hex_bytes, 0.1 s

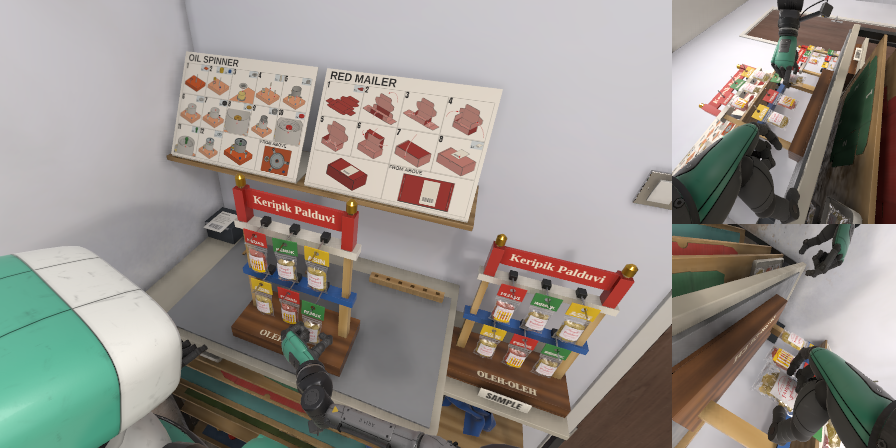R -39 705 532, 36 18 91, -93 6 36, 30, tips 15 16 108, 16 78 109, 6 45 63, -10 43 56, -22 42 51. L -339 807 525, 39 54 75, -75 66 -8, 39, tips 15 -9 115, 15 -84 116, 6 -43 74, -10 -40 66, -21 -39 59. Base. Camera 841, 2 59 81, 100 -3 0

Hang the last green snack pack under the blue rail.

7F7806843800800800D6C800800800800800800800800800800800800800800800800800800800800800958800800800800800800800800800800800800800800800800800800
